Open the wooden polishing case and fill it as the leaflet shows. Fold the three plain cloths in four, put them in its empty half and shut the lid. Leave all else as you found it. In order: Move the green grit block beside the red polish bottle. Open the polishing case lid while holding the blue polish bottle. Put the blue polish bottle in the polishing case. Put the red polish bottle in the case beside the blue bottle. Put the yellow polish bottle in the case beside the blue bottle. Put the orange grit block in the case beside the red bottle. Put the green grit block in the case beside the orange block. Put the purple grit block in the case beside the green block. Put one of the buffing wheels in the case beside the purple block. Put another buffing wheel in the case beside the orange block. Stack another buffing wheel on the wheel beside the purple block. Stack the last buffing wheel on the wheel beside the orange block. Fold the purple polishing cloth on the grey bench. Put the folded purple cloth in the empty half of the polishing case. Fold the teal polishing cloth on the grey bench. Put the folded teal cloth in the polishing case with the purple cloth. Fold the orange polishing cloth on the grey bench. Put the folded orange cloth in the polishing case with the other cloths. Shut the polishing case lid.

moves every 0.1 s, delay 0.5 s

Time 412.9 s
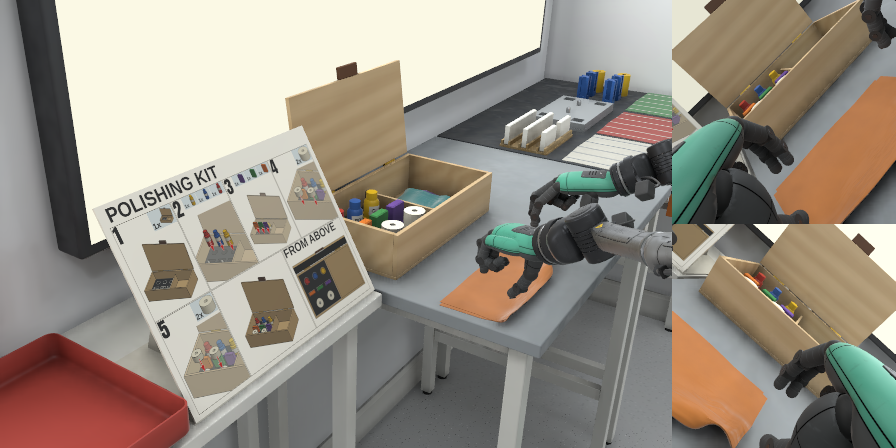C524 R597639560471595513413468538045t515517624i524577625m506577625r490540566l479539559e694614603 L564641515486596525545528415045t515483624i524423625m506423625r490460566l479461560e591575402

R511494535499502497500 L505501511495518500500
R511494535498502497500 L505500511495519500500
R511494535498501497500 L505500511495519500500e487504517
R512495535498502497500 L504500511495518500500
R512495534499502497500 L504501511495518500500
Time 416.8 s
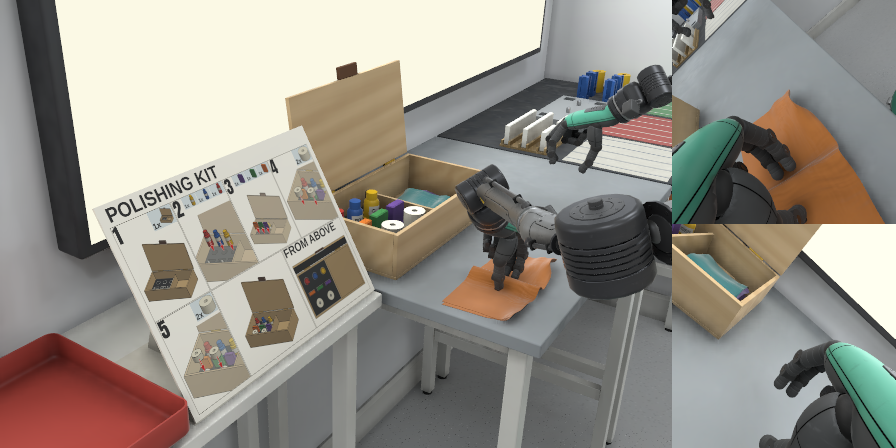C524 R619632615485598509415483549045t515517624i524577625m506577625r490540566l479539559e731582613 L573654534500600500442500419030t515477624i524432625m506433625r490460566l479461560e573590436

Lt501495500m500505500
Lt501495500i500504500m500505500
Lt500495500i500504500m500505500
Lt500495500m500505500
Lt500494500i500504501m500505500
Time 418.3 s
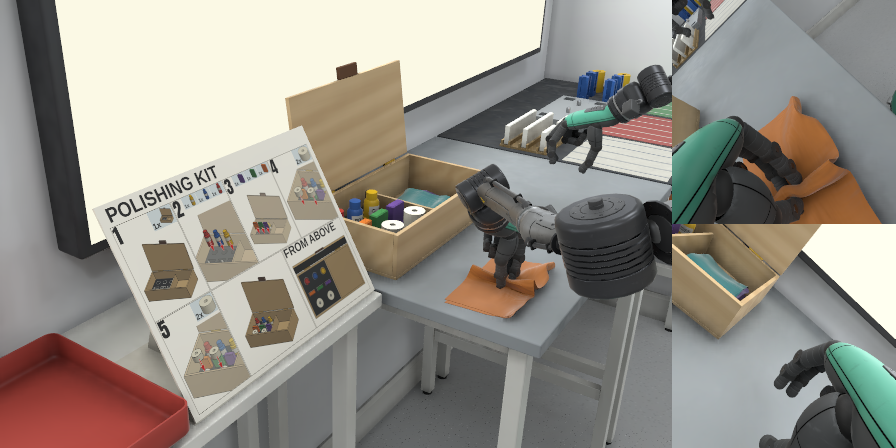C524 R619632615485598509415483549045t515517624i524577625m506577625r490540566l479539559e731582613 L573654534499600500442500419007t515470625i524449625m507446626r490460566l479461560e573590436

Lm500508496r500500497l501499498
Lm500508496r500500497l501499498
Lr500500497l501499498
Li498507497m499509496r500500497l500500498
Ll500500498
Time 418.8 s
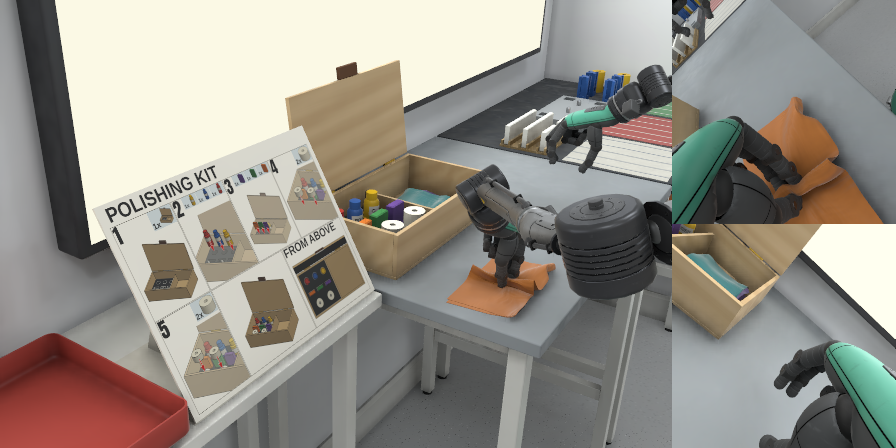C524 R619632615485598509415483549045t515517624i524577625m506577625r490540566l479539559e731582613 L573654534499600500442500419000t516465624i523451625m506448625r490460564l479461557e573590436

Lr500499497l500500498
Ll500500498
Ll500499498
Lr499499499
hold
L500500500r499499499
L500499500r500498499
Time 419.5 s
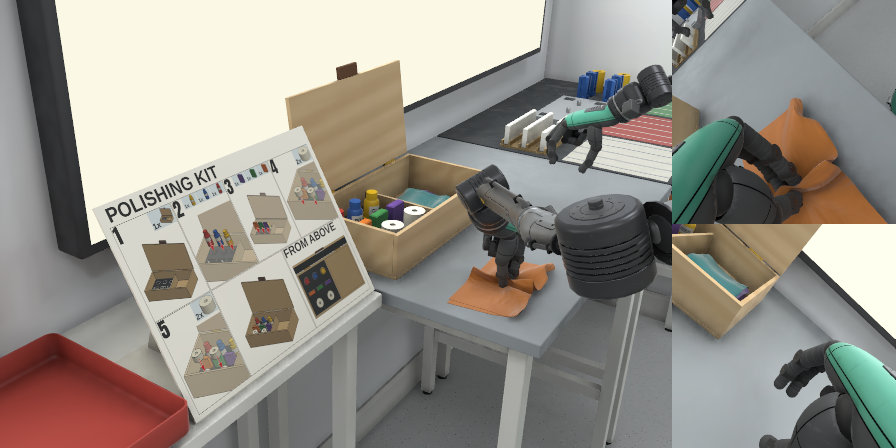C524 R619632615485598509415483549045t515517624i524577625m506577625r490540566l479539559e731582613 L573654534500600500442500419000t517464624i523451625m506449625r490459557l479459552e573590436

L500495500t500484494
L500492499
L500490499
L500490500
L500488500
L500486500
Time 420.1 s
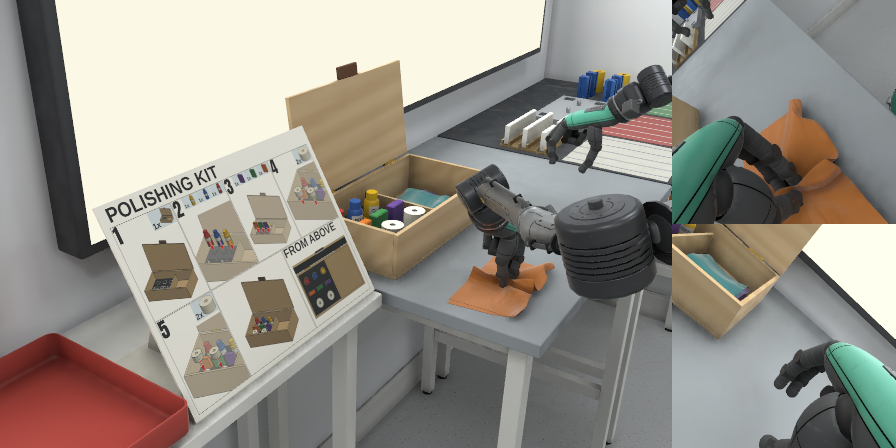C524 R619632615485598509415483549045t515517624i524577625m506577625r490540566l479539559e731582613 L573654534500600500442500419000t517464624i524451625m506450624r490458556l478459551e573589436

L500484500
L501484500
L501483500
L500483500
L500483500
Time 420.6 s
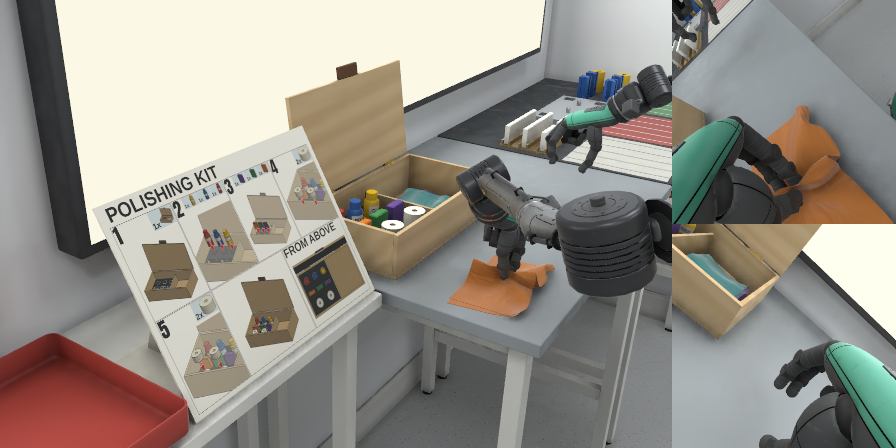C524 R619632615485598509415483549045t515517624i524577625m506577625r490540566l479539559e731582613 L572649534500600500442500419000t517464624i524451625m506450624r490457556l478459551e572588435

L500484500
L500483500e498491501
L500483500
L500483499
L501484499
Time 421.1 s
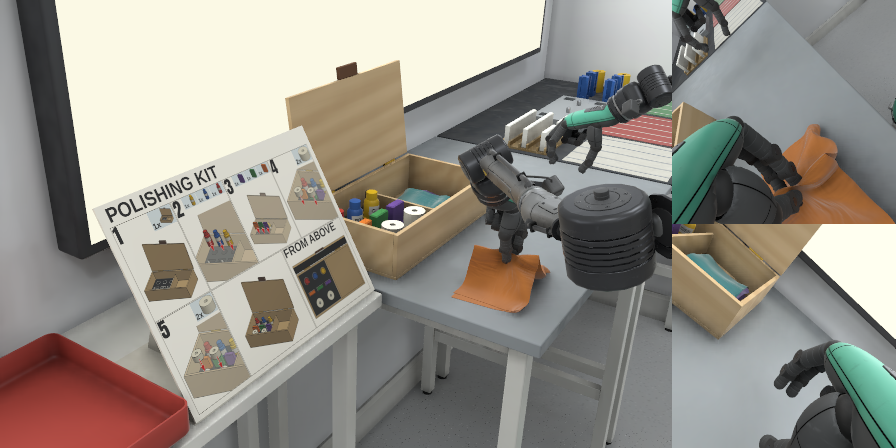C524 R619632615485598509415483549045t515517624i524577625m506577625r490540566l479539559e731582613 L573640534499600500442500419000t517464624i524451625m506450624r490457556l478459551e572585434

L500483500
L501483500
L500483500
L500483500
L500485500
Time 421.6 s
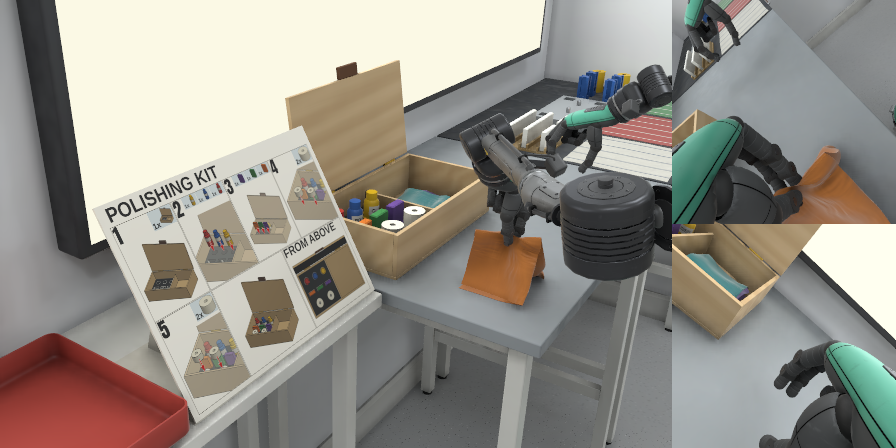C524 R619632615485598509415483549045t515517624i524577625m506577625r490540566l479539559e731582613 L572632534499600500442500419000t517464624i524451625m506450624r490457556l478459551e571582434

L501489500
L501494500
L500497500
hold
hold
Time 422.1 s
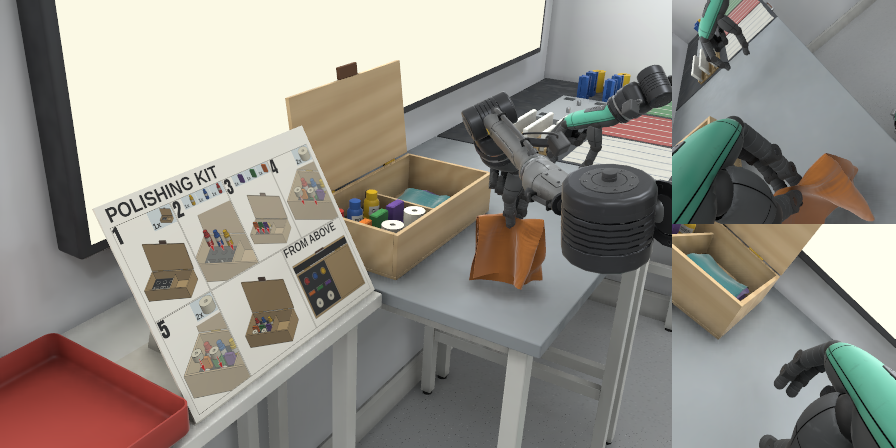C524 R619632615485598509415483549045t515517624i524577625m506577625r490540566l479539559e731582613 L573624534499600500442500419000t517464624i524451625m506450624r490457556l478459551e571580434

hold
hold
hold
hold
hold
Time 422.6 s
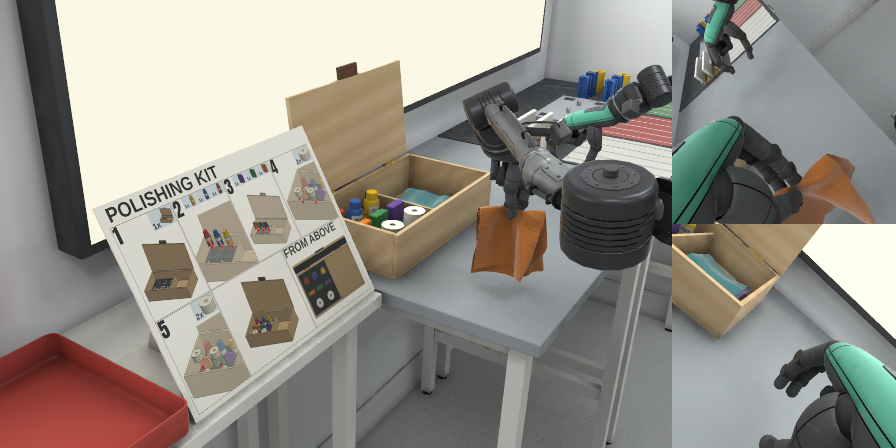C524 R619632615485598509415483549045t515517624i524577625m506577625r490540566l479539559e731582613 L573622534499600500442500419000t517464624i524451625m506450624r490457556l478459551e571579434

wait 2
L500498502500499500500
L499495504500497500500
L498490507501494500500
L497486510502492499500
L496482513502489499500
L495480516502487499500
L495479518503486499500
